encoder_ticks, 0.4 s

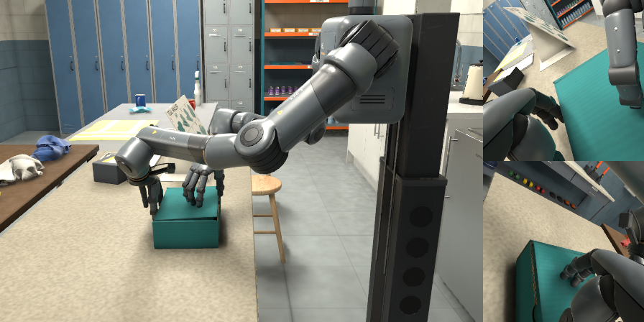R joints 6 22 -44 118 21 -68 -3, 440 6 878, 3 0 -100, 58 82 2, 83, tips 19 -2 125, 28 97 125, 6 97 125, -17 91 121. L joints 43 20 -42 66 77 -65 -52, 589 5 838, -9 -6 -99, -12 99 -5, 67, tips 17 -5 124, 27 -87 125, 6 -89 125, -16 -89 121. Torso joints 732. Base. Camera 321 1155 1325, 2 -96 -29, -100 -2 0
2119,2297,1551,3394,2289,1275,2013,83,19,-2,125,28,97,125,6,97,125,-17,91,121,2543,2275,1565,2800,2926,1309,1462,67,17,-5,124,27,-87,125,6,-89,125,-16,-89,121,732,0,0,2048

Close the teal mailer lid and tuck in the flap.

2136,2293,1544,3376,2293,1252,2014,72,17,2,125,28,94,125,6,95,125,-18,97,121,2543,2274,1564,2800,2927,1308,1460,67,17,-5,124,27,-90,124,6,-89,125,-16,-89,121,731,0,0,2048
